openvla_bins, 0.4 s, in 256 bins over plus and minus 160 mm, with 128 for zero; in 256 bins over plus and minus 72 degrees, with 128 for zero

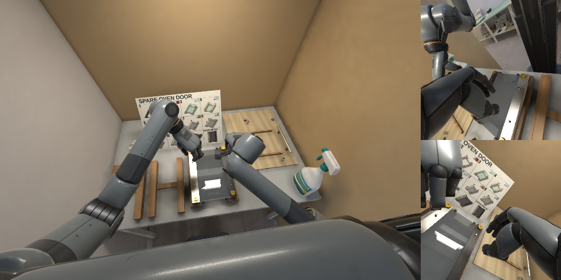R 84 48 674, 0 57 82, -10 -82 57, 27, tips 17 25 123, 25 68 125, 6 68 124, -13 40 67. L -83 64 665, 1 56 83, -87 -41 29, 26, tips 17 -25 124, 25 -68 125, 6 -68 125, -13 -40 67. Base. Camera 758, 0 -57 -82

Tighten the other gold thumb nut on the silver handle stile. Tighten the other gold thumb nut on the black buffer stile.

128 128 128 128 128 128 70 128 128 128 128 128 128 128 128 128 128 128 128 128 128 128 128 128 128 71 128 128 128 128 128 128 128 128 128 128 128 128 167 128 128
